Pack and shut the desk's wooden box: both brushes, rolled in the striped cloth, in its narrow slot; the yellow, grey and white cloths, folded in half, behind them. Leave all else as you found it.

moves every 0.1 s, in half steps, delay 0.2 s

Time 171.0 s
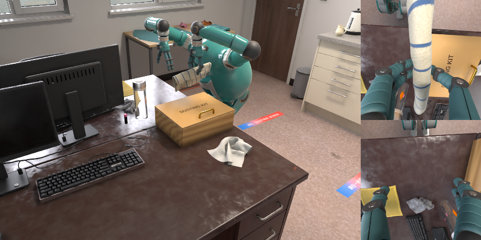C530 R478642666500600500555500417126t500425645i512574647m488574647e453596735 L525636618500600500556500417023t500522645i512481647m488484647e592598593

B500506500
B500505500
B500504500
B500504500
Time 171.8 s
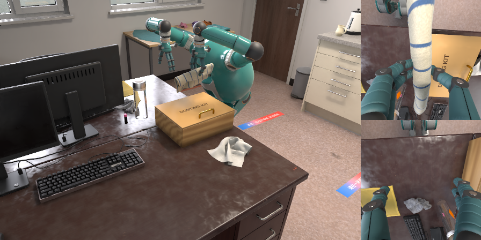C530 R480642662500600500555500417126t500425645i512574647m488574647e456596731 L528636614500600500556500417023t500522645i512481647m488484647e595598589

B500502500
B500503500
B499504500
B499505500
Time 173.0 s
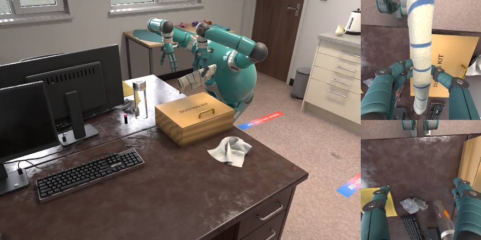C530 R484642657500600500555500416126t500425645i512574647m488574647e460596726 L532636609500600500556500417023t500522645i512481647m488484647e598598584

B500510500
B500510500
B500510500
B500511500
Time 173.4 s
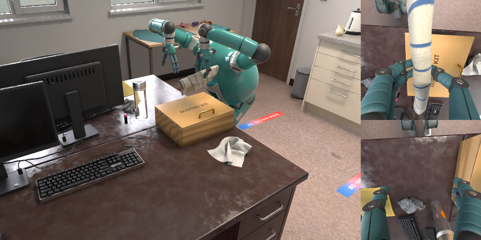C530 R487642653500600500555500416126t500425645i512574647m488574647e462596722 L534636605500600500556500417023t500522645i512481647m488484647e601598580

B500511500
B500510500
B500509500
B500509500
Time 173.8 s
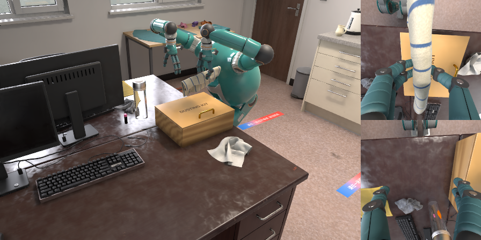C530 R489642649500600500555500417126t500425645i512574647m488574647e465596718 L537636601500600500556500417023t500522645i512481647m488484647e604598576

B500509499
B500508499
B500507500
B500506501
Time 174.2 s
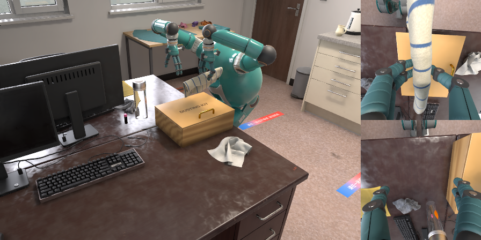C530 R492642646500600500555500416126t500425645i512574647m488574647e467596715 L539636598500600500555500417023t500522645i512481647m488484647e606598573

B500505500
B500504500
B500504500
hold
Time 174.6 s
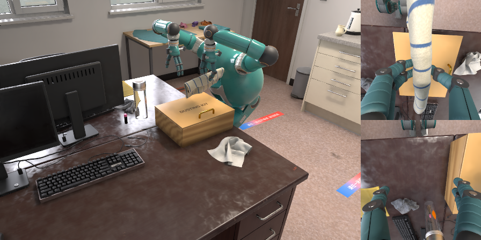C530 R493642644500600500555500416126t500425645i512574647m488574647e469596713 L540636596500600500556500417023t500522645i512481647m488484647e607598571

B500502500
hold
hold
B500501500
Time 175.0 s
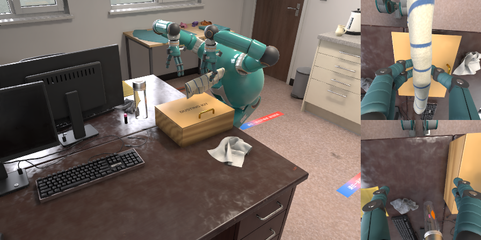C530 R494642643500600500555500416126t500425645i512574647m488574647e469596712 L541636595500600500556500417023t500522645i512481647m488484647e608598570

B500503500
B500504500
B500505500
B500505500
B500506500
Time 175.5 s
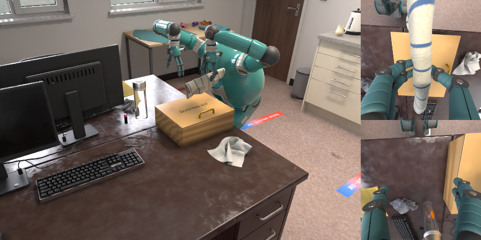C530 R494642642500600500555500416126t500425645i512574647m488574647e470596711 L542636594500600500556500417023t500522645i512481647m488484647e609598569

B500507500
B500508500
B500509500
B500509499
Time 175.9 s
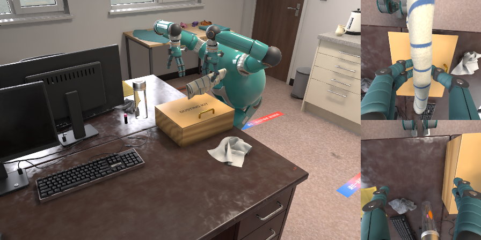C530 R496642640500600500555500416126t500425645i512574647m488574647e472596709 L543636592500600500556500417023t500522645i512481647m488484647e610598567

B500509499
B500510500
B500510500
B500510500
